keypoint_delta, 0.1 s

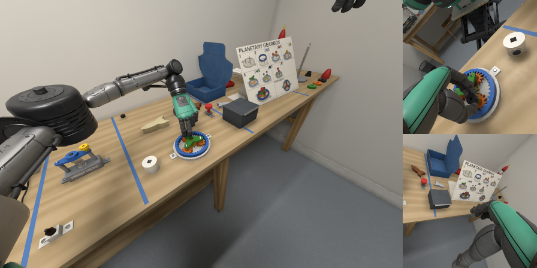R 239 -2 265, 0 100 1, 9 -1 100, 96, tips 15 -12 123, 21 106 124, 4 106 125, -13 107 122, -28 104 102. L -87 331 401, 0 100 0, -39 -1 92, 16, tips 14 -31 124, 24 -61 125, 6 -63 125, -10 -43 56, -22 -42 51. Base. Camera 385, -4 66 75, 100 7 0

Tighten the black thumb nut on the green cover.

R500500500 L501500500503501487493501514t500490497i499504499m500506498r500500500l500500500 B500500500
